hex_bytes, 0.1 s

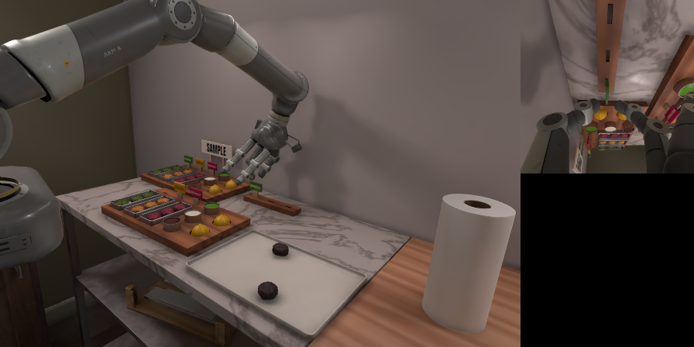R 1 293 1010, -30 94 17, -62 -6 -78, 24, tips 0 -24 175, 30 124 157, 0 23 178, -30 125 157. Base. Camera 392, 1 28 96, 100 -3 0

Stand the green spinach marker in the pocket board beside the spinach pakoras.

800800800800800800D7C800800800800800800800800800800800800800800800
